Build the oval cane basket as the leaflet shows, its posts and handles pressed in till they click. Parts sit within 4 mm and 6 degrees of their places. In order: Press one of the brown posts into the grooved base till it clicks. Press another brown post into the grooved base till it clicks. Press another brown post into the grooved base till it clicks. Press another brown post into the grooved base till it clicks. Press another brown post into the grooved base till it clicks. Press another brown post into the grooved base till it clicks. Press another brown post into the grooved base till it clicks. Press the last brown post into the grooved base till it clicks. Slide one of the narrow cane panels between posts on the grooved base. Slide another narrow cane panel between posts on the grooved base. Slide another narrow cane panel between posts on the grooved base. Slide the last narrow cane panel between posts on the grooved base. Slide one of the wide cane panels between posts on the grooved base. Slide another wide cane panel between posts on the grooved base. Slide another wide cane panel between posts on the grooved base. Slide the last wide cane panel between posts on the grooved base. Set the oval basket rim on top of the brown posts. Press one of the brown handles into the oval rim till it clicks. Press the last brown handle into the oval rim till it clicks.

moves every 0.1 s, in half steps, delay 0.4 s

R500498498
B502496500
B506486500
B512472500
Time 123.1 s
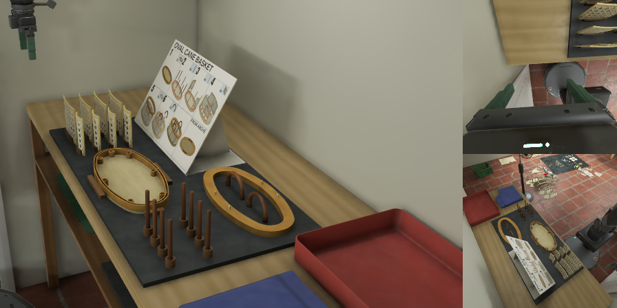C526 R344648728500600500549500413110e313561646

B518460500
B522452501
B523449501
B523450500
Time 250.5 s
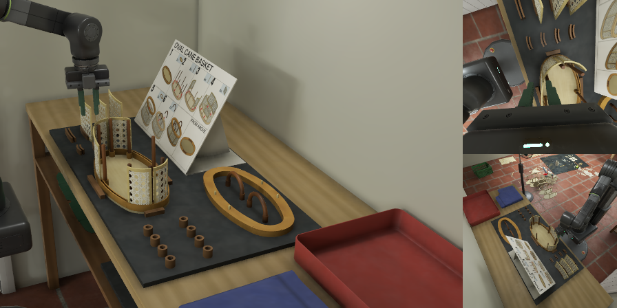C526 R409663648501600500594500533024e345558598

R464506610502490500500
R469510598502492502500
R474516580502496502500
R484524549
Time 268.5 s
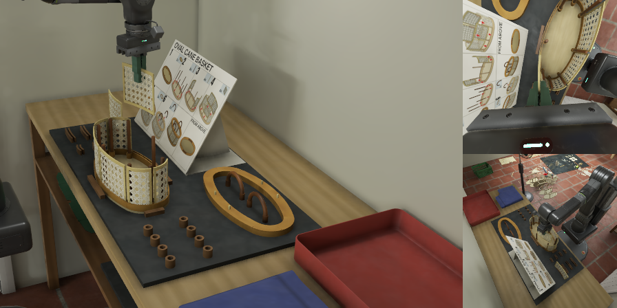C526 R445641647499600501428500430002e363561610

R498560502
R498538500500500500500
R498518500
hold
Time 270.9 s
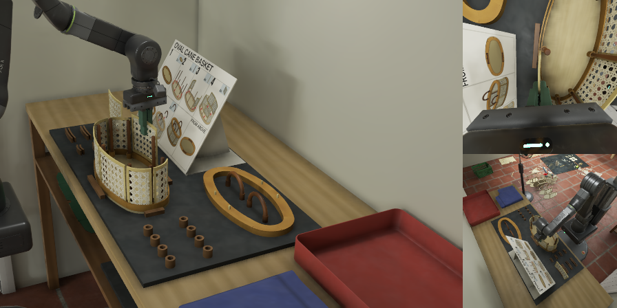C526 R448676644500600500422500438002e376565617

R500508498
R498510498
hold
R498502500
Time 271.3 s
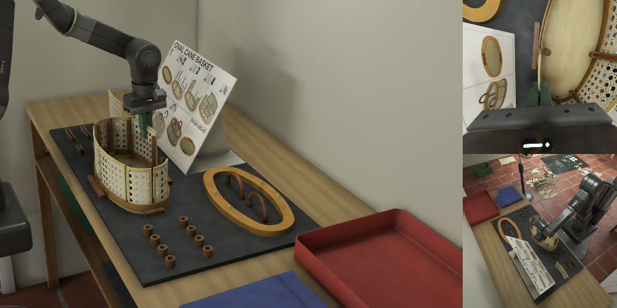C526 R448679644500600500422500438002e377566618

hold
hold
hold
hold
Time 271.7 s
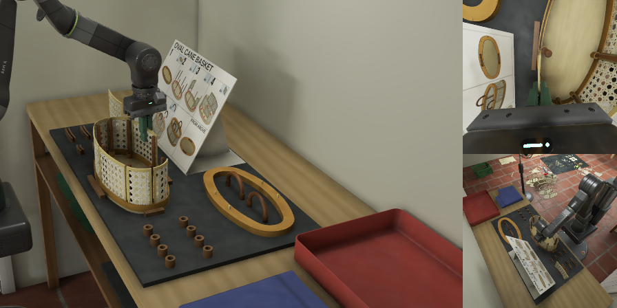C526 R448681644500600501422500438002e378566618

hold
R498500500500500500522
R498498500
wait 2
R500496500
R500492500
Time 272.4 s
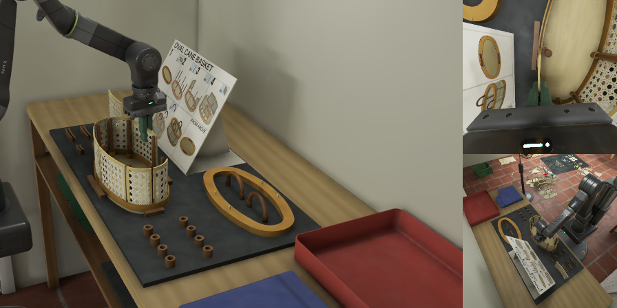C526 R448681644500600500422500438002e378566618

R498472498
R494448504
R484428525
R472422548500504500500
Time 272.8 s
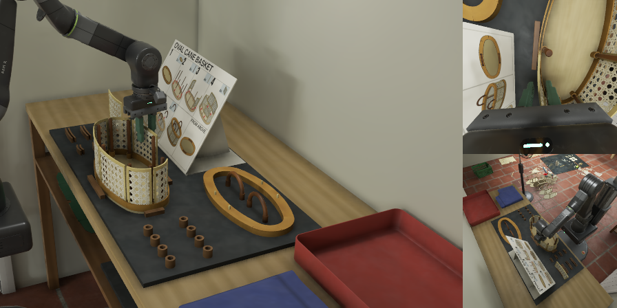C526 R448680644500600500422500438024e378566618

R458446573500506500500
R447478594500508500500
R442496602500510500500
R442502602500512500500
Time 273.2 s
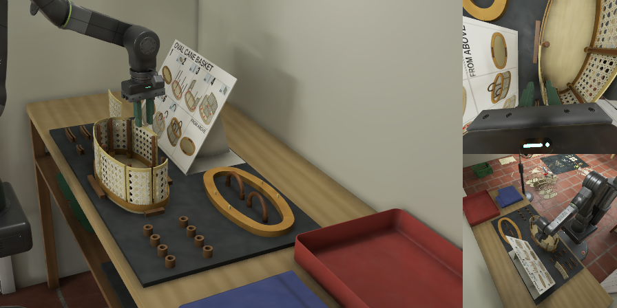C526 R446668648500600500422500438024e373564616

R444502602502512500500
R444502602502512500500
R442502600500510500500
R445504598500508502500
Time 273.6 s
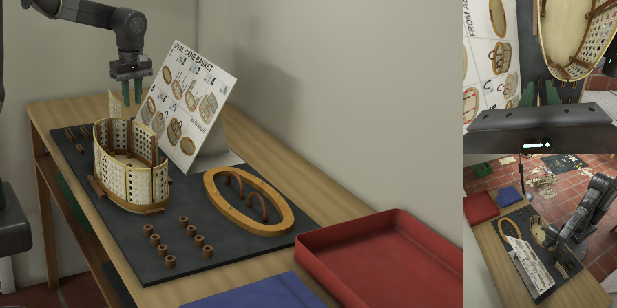C526 R434663668500600500417500444024e367563620

R451508589502508502500
R461512571502506500500
R475520540
R491524513
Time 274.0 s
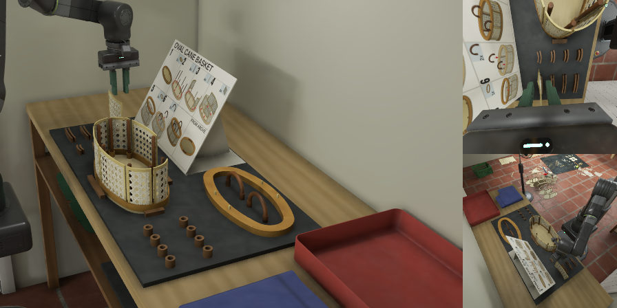C526 R422664691500600499413500451024e365565629

R500516500
R500504498
hold
hold
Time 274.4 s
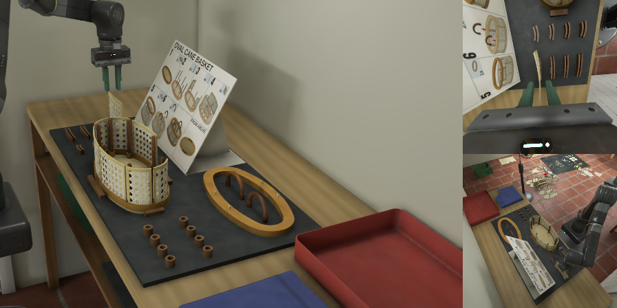C526 R415667704500600499411500454024e364569638

hold
hold
R500498496
hold
R500498496
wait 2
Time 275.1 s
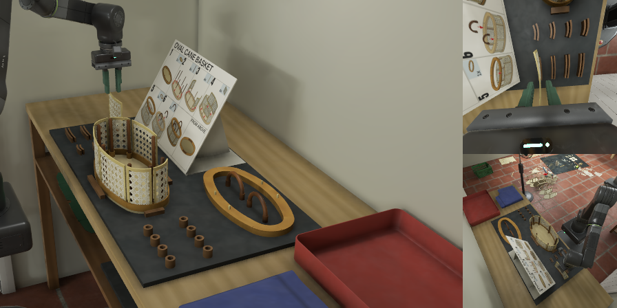C526 R415669705500600500411500453024e364569639

R498518498
R498536498
R500546498
R500548498
R500538498
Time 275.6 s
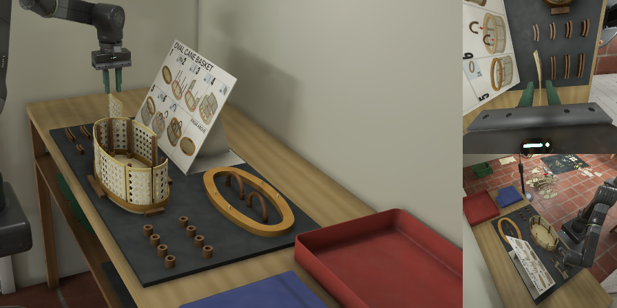C526 R415669704500600500411500453024e364569639

R498524498
R498510496
hold
R500498498
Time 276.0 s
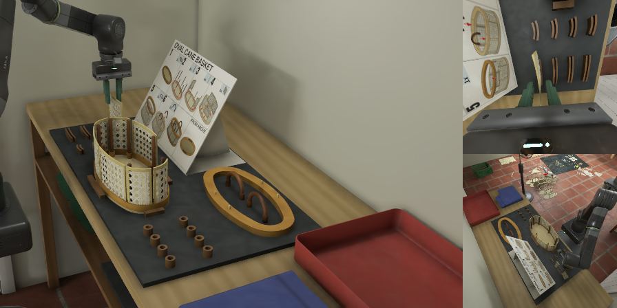C526 R415678704500600500411500453024e366571642

hold
R500498498500500500476
hold
hold
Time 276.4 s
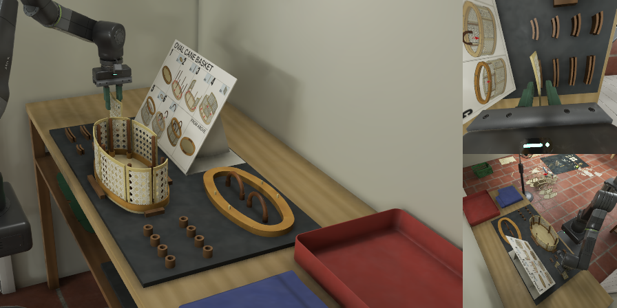C526 R415682704500600500411500453024e367572644

R498498498
hold
hold
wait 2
R500472498
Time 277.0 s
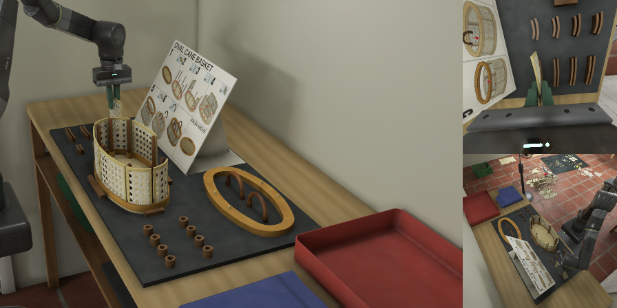C526 R415682704500600500411500453003e367572644

R500442496500498500500
R507420480500482500500
R519412461500464500500
R533422434500448500500
R545442411500438500500
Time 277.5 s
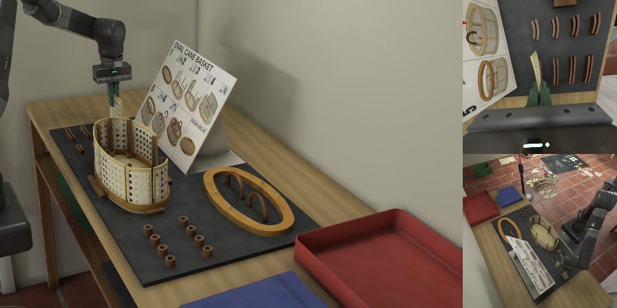C526 R415678704500600500412500453002e366572643

R551454402500430500500
R552460400498424500500
R552462400498418500500
R551462402498416500500
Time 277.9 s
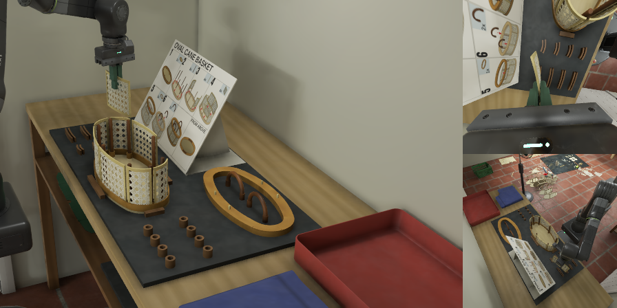C526 R421661694500600500430500428002e364566632

R549464405498414498500
R549464407500414498500
R549464407500414500500
R549466407498414500500
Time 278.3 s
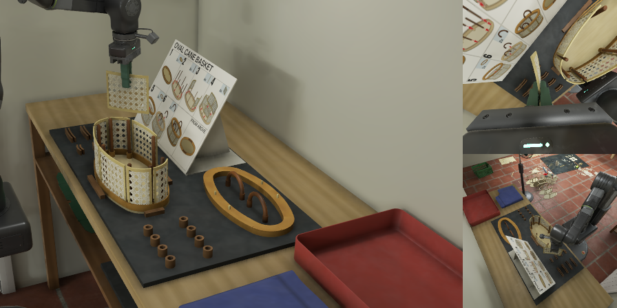C526 R432652672500600500483500402002e363563620

R549466409498414498500
R549464407498414498500
R549462403498414500500
R551464402498416500500
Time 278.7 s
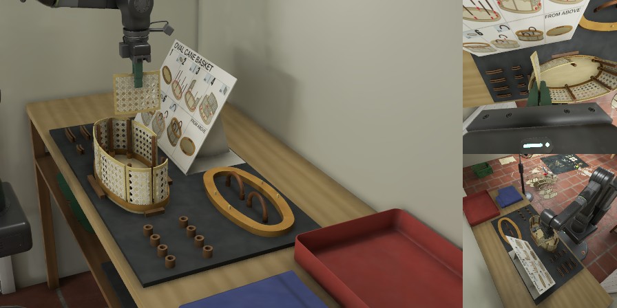C526 R443644651500600501546501411002e363561612

R553480402498420500500
R549506407498426500500
R533552438500432498500
R514596471500440498500
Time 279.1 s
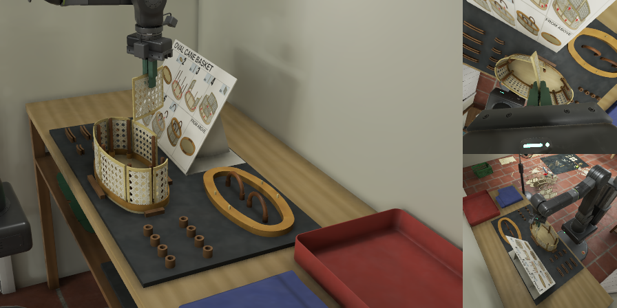C526 R454636631500600501591501458002e366561607

R505616490498458498500
R500616498498474500500
R498602502500486500500
R496586502
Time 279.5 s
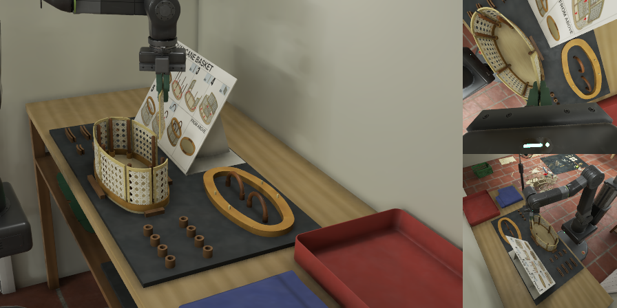C526 R464642614500600501599500511002e373563605

R496562500
R498540500
R498518500
hold
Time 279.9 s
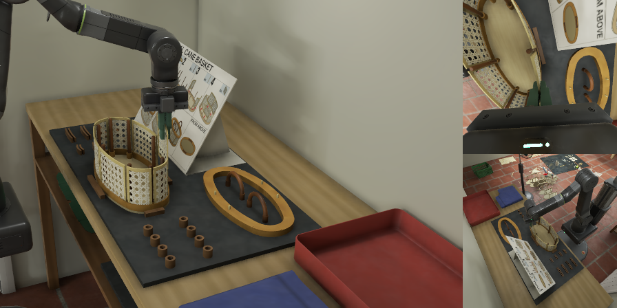C526 R464667613499600500596501529002e381566607

hold
hold
hold
hold
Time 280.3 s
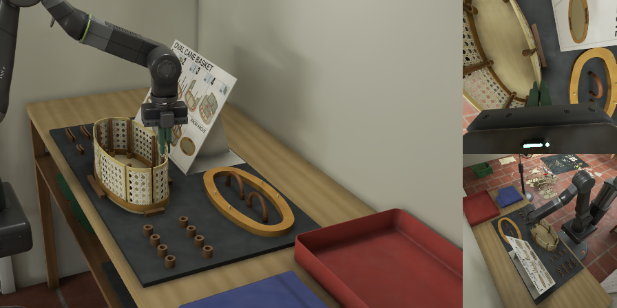C526 R464675613500600500596500529002e385567608

R498498502
R496498504
hold
hold
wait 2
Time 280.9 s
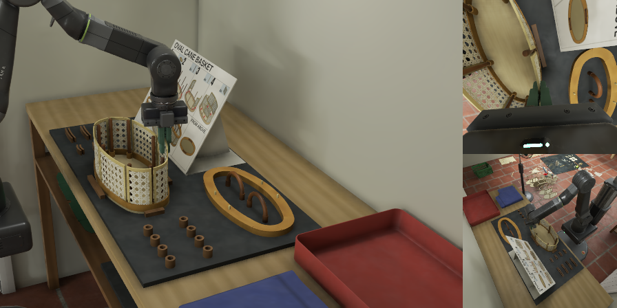C526 R464674614500600500596500529002e385567608

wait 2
R498502500
R500504500
R500506502
R498508502
R498510500
R498510500
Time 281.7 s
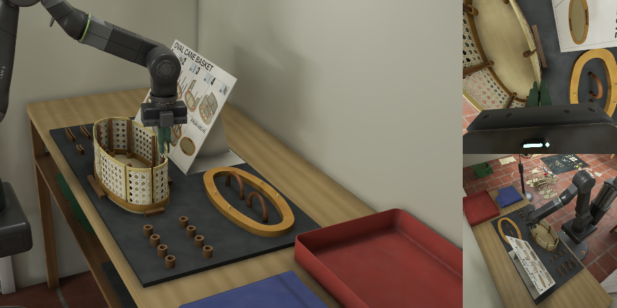C526 R464675614500600500596500529002e385567608

R498510500
R498510500
R498510500
R498510500
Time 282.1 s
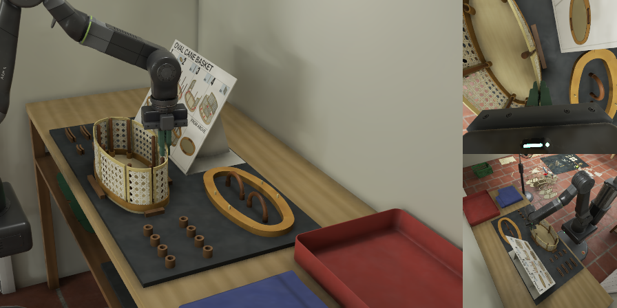C526 R464677614500600500596500529002e386568609

R498510500
R498506500
hold
hold
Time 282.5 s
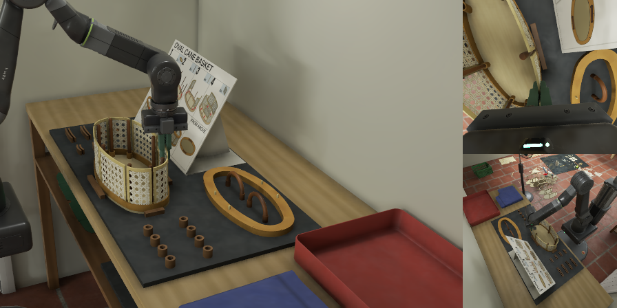C526 R464680614500600500596500529002e388568609

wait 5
R498502500500500500540
R498500500500500500540
R498500500500500500540
R498498500500500500540
R498498500500500500540
R498492500500500500524
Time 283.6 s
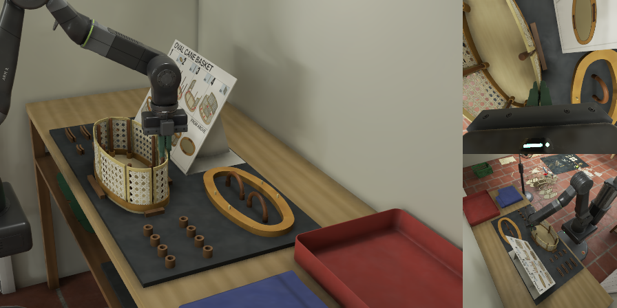C526 R464680614500600500596500529002e388569609

R498468500
R502442496
R525430482500498498500
R553434466500494500500
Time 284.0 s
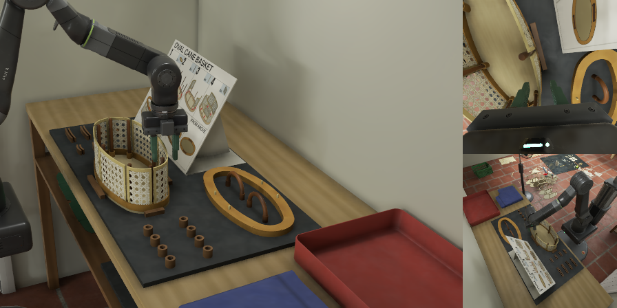C526 R464680614499600500596500529042e388569609

R578478452500490500500
R592528443500486500500
R599552439500482500500
R597552441500482500500
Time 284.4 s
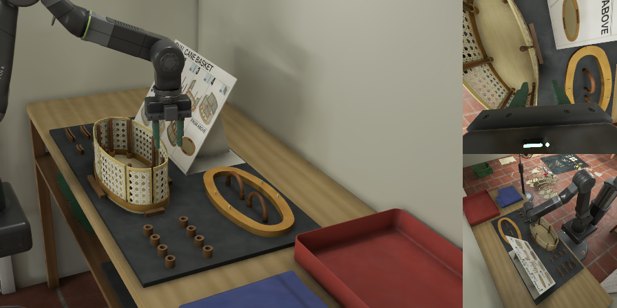C526 R468668611500600500595500530048e385567607

R584550446500486498500
R569550457498490498500
R542542475
R515536489
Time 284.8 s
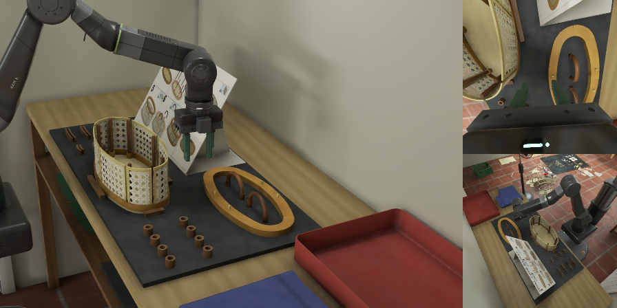C526 R489673599499600501591501541048e402576605

R500518498500500498500
hold
R498498502
hold
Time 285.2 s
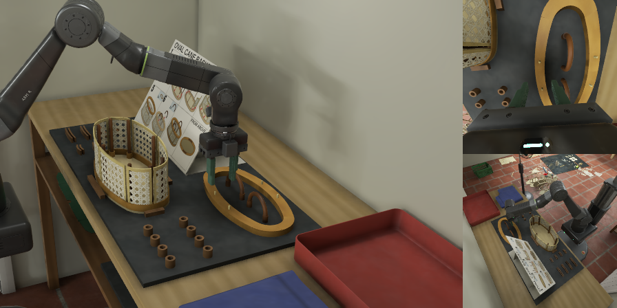C526 R502684591499600500589501546048e417587601

R498502500
R498520502
R498540502
R498552502
R498556502
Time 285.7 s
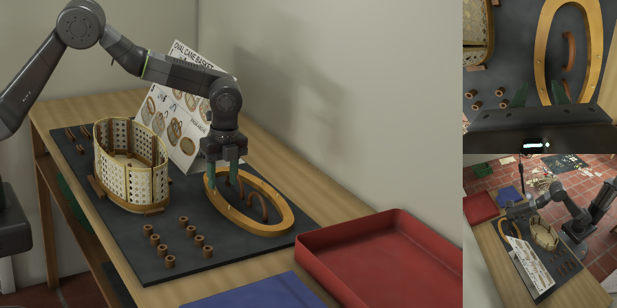C526 R502685591500600500589500546048e418588601

R498544502
R498528500
R498512500
hold
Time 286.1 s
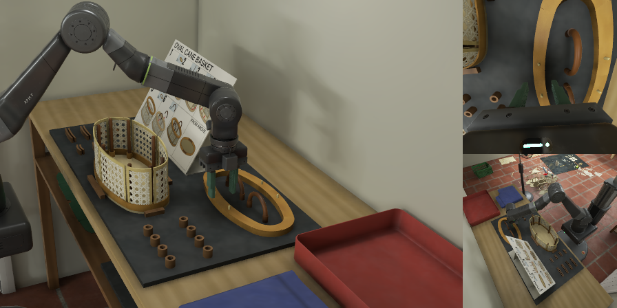C526 R502693591500600500589500546048e421591602

hold
hold
R498498502500500500460
R498498502500500500460
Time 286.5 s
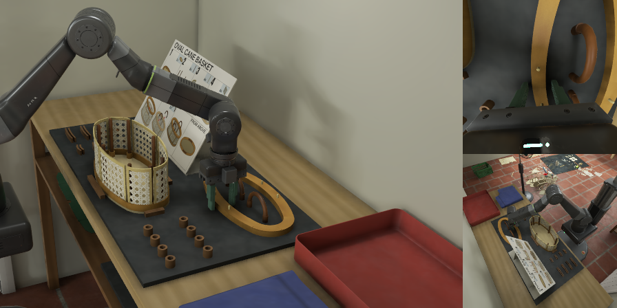C526 R502701591500600500589500546048e424594602

R498498500500500500460
R496498500500500500461
hold
hold
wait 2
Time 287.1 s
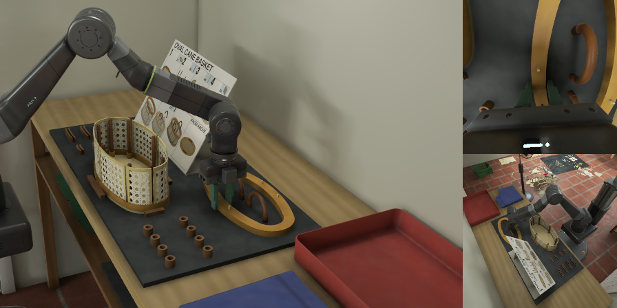C526 R502701591500600500589500546026e424594602

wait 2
R498478500
R498454500
R500426500
R498406502
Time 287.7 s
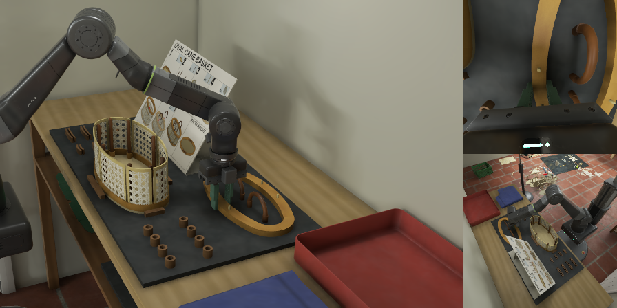C526 R502701591500600500589500546026e424594602

R498396502
R498392502
R492394501
R482398505
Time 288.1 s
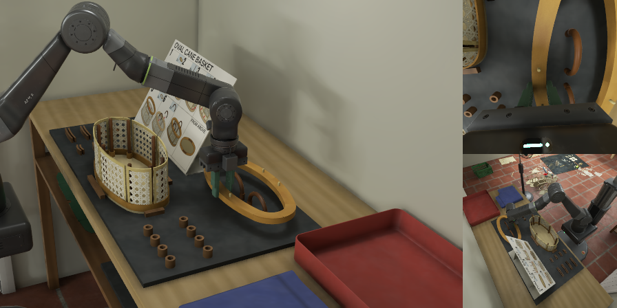C526 R502689591499600500589500546026e420591601

R453420513
R422448520
R404476525
R398498528
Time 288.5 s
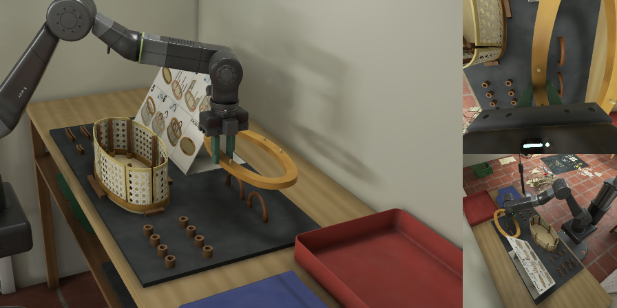C526 R501666591500600500589500546026e413584601

R398508528
R398508528
R396506528
R396508528
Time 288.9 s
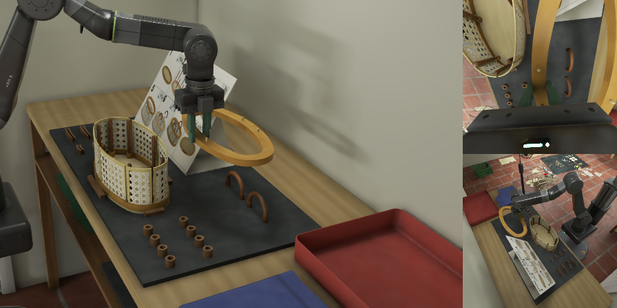C526 R484657596500600500589500546026e398573602

R398508526
R398508526
R398506528
R398508528
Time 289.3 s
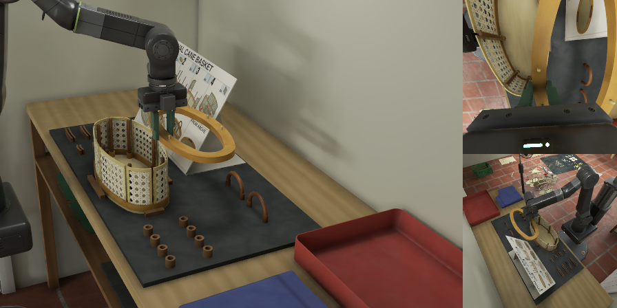C526 R461659602500600500589500546026e379564603

R404512525
R418518522
R449524514
R477526506
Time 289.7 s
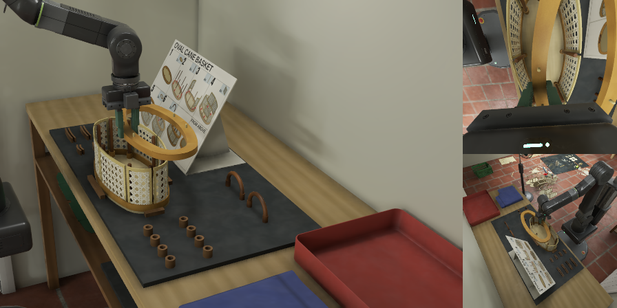C526 R439661608500600500589500546026e360559601

R494518502
R500506500
hold
hold
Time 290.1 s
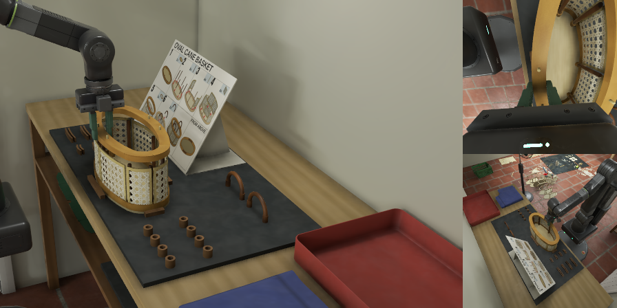C526 R424666612500600500589500546026e347558598

hold
hold
R502500500
hold
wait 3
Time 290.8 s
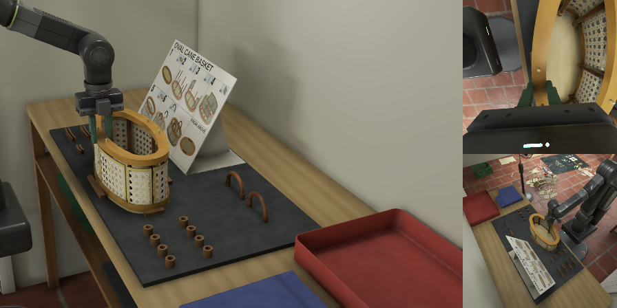C526 R424668612499600500589500546026e348558598

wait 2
R498500500
R498504500
R500508500
R500510500
R500510500
R500510500
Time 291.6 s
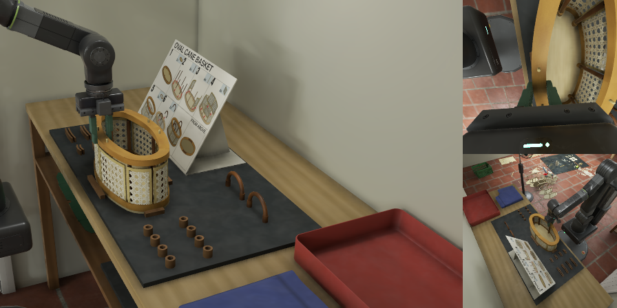C526 R424668612499600500589500546026e348558598

R500510500
R498510500
R498510500
R500510500
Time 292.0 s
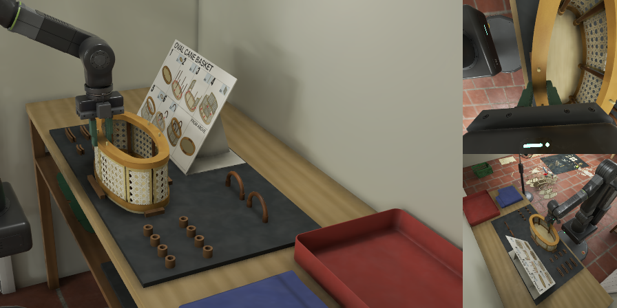C526 R424670612499600500589500546026e350558599

R500506500
hold
hold
R500502500500500500510
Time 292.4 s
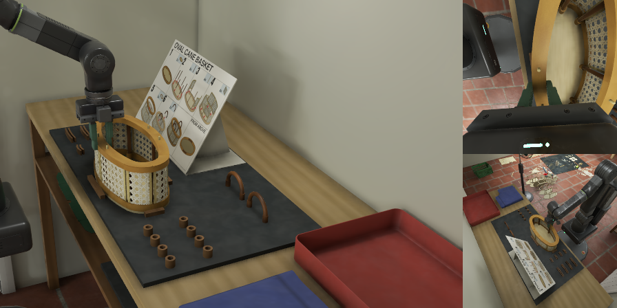C526 R424673612499600500589500546026e351558599

R500500500
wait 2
R498498502
R500494500
R504472500
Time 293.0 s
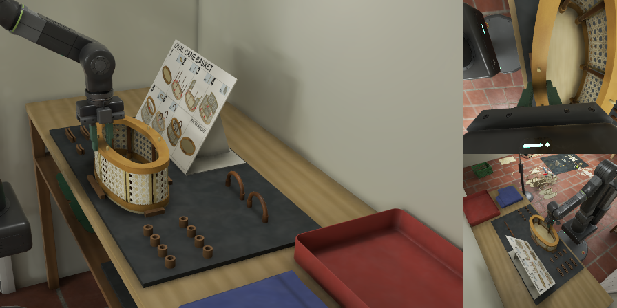C526 R424673612500600500589500546026e352559600

R514450499
R552448500
R592462499
R614488498
